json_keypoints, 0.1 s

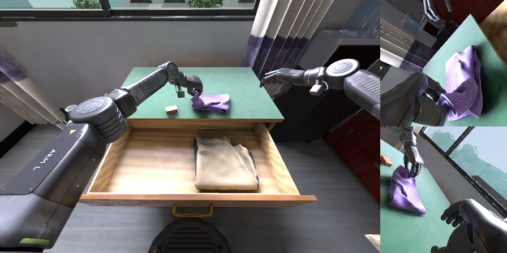R 684 -364 290, 35 22 -91, 64 66 40, 54, tips 15 13 124, 21 81 125, 4 81 125, -13 82 121, -27 84 110. L 749 -31 216, 34 -9 -94, -31 93 -20, 1, tips 17 -43 122, 21 -61 126, 3 -57 125, -13 -52 122, -28 -54 109. Base. Head 0 39. Camera 172 -2 630, 65 0 -76, 0 -100 0
{"right": {"points": [642.5, -389.6, 399.3, 660.6, -387.8, 275.1, 707.7, -339.5, 304.5], "thumb": [14.8, 12.7, 124.4], "index": [20.7, 81.3, 125.1], "middle": [3.9, 81.4, 125.2], "ring": [-12.6, 81.7, 121.5], "little": [-27.0, 83.8, 109.6]}, "left": {"points": [708.7, -19.7, 328.3, 746.1, -20.7, 213.9, 752.6, -40.3, 218.1], "thumb": [17.1, -43.1, 122.0], "index": [21.1, -60.8, 126.1], "middle": [3.1, -57.3, 124.9], "ring": [-12.8, -51.8, 121.5], "little": [-27.6, -53.5, 109.2]}, "base": [0.0, 0.0, 0.000], "head": [0.000, 0.680]}

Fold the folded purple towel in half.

{"right": {"points": [642.6, -389.6, 399.0, 660.6, -387.9, 274.8, 707.8, -339.5, 304.2], "thumb": [14.8, 12.5, 124.4], "middle": [4.0, 81.0, 125.2], "ring": [-12.6, 81.1, 121.5], "little": [-27.0, 83.5, 109.6]}, "left": {"points": [705.0, -23.3, 339.8, 744.4, -30.0, 226.2, 750.4, -48.5, 231.1], "thumb": [21.6, -78.0, 99.9], "index": [19.5, -32.4, 113.0], "middle": [4.5, -45.6, 119.0], "ring": [-12.7, -52.3, 121.7], "little": [-27.5, -53.5, 109.2]}, "base": [0.2, 0.1, 0.000]}
